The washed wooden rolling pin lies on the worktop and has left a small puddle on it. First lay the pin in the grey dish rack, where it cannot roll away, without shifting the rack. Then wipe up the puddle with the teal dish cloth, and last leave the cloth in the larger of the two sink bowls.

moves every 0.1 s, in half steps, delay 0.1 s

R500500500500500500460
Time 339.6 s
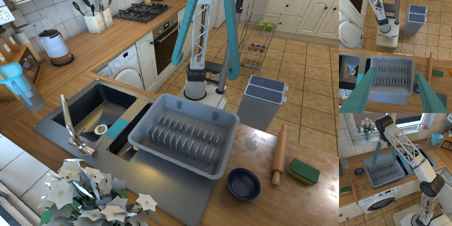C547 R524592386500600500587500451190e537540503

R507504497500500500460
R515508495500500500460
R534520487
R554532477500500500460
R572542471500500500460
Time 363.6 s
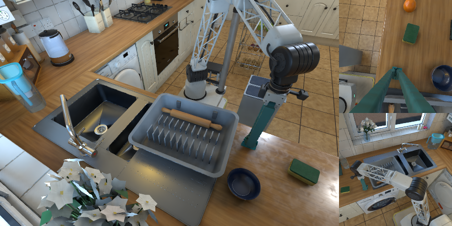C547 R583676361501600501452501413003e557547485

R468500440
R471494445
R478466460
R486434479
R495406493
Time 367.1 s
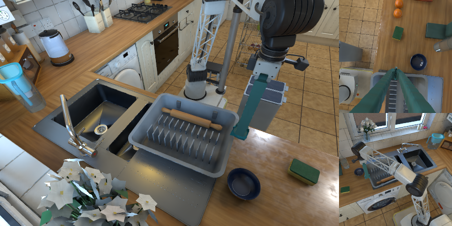C547 R562642355500600500452500413003e549547482

hold
hold
hold
hold
hold
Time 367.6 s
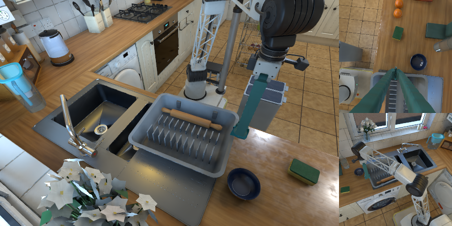C547 R562642355500600500452500413003e549547483

hold
hold
hold
hold
hold
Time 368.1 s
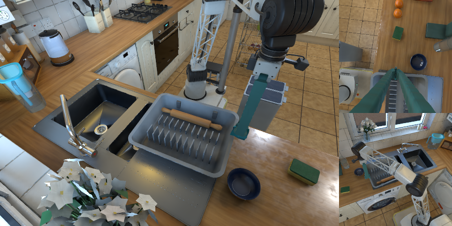C547 R562642355500600500452500413003e549547483

hold
hold
hold
hold
hold
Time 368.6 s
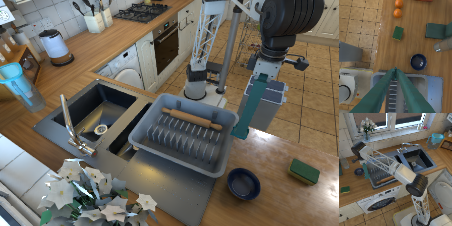C547 R562642355500600500452500413003e549547482

R488500508
R472500514
R447498525
R424498537
R401498548
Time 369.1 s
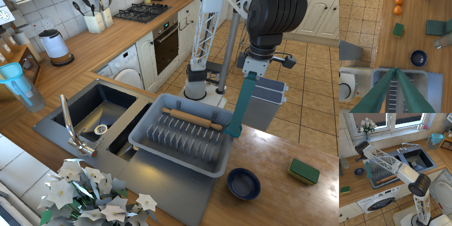C547 R556642358500600500452500413003e547546486

R387498555
R383500556
R383498556
R381498558
R381500558
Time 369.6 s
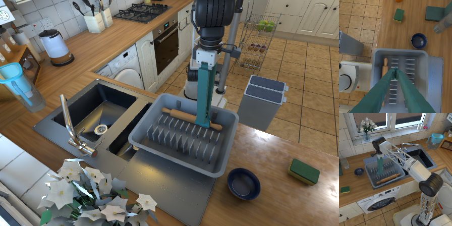C547 R523642373502600499452500413003e537541501

R383500558
R383498556
R381500556
R381500556
R381500556
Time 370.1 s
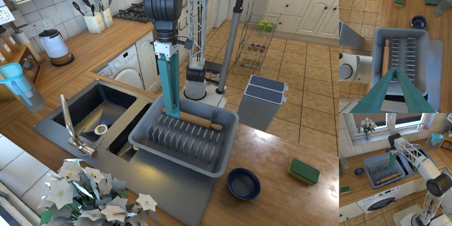C547 R491642389503600499452500413003e530538512

R381500556
R381500556
R383500556
R381500556
R381500556
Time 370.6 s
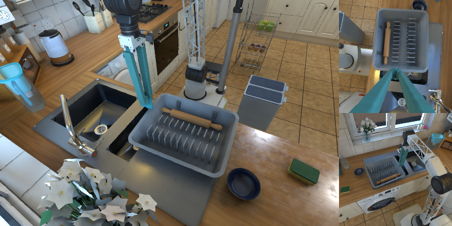C547 R459642404502600499452500413003e522537517

R381500556
R381502556
R381506556
R384514554
R388534551
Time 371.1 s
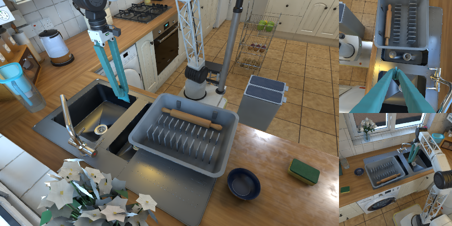C547 R427643419502600498452500413003e512539517

R395556549
R413582540
R434604530
R457618519
R473626512
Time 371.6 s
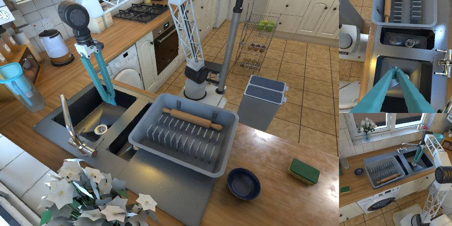C547 R404663431502600500451501413003e499542515

R482630506
R487628505
R490616506
R493602505
R495582503
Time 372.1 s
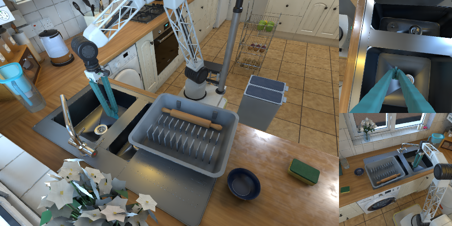C547 R400694433501600501452501413003e492545510

R498564502
R500546500
R500532500
R500518500
hold
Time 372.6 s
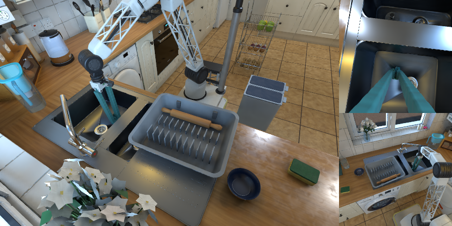C547 R399711433500600500452500412003e487548507

hold
hold
R500500500500500500537
hold
hold
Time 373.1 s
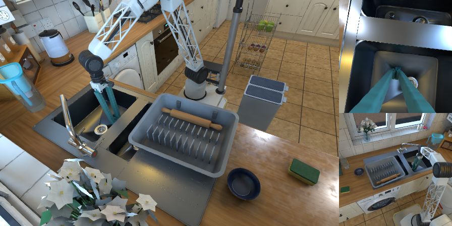C547 R399711433500600500452500413003e487548507

hold
hold
hold
hold
hold
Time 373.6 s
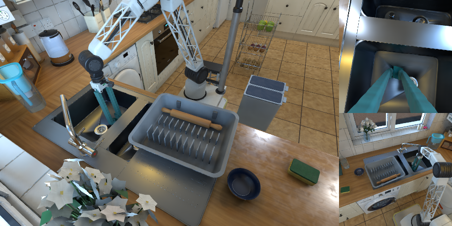C547 R399711433500600500452500413034e487548507

hold
hold
R502492500500500500530
R502482500
R500462502
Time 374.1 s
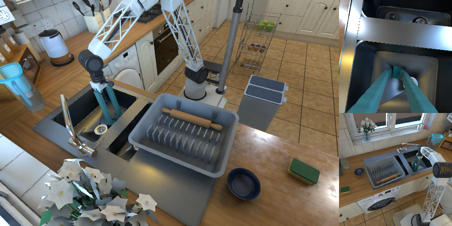C547 R399711433500600500452500413040e487548507

R500438502
R503418505
R503406505
R503398505
R503396503
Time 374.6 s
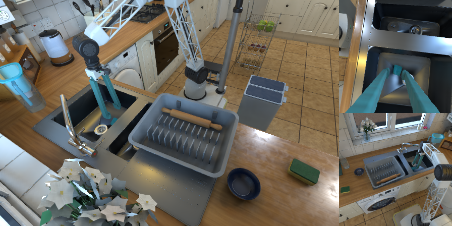C547 R400690434499600499452499413068e493545512

R502398502
R501398504
R503402505
R503412503
R502432502
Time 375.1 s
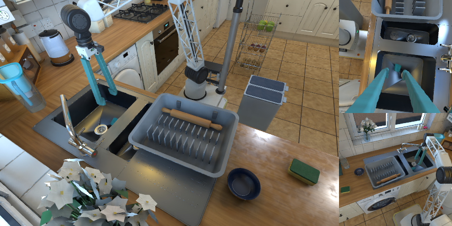C547 R400662435499600499452499413070e499542517

R500456502
R500476500
hold
hold
R498500500
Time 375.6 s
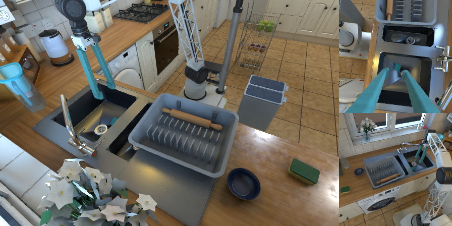C547 R401654435500600500452500413070e500541518

hold
hold
hold
hold
hold
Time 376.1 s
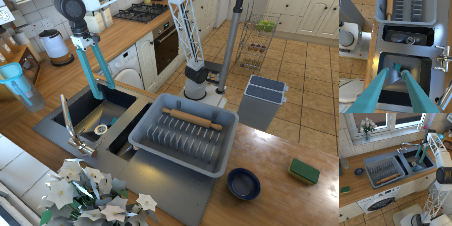C547 R400654435500600500452500413070e499542517

hold
hold
hold
hold
hold
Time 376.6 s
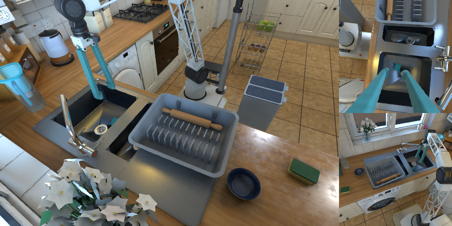C547 R400654435500600500452500413070e499542517

hold
hold
hold
hold
hold
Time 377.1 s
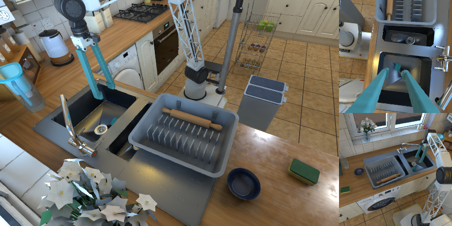C547 R400654435500600500452500413070e499542517

done
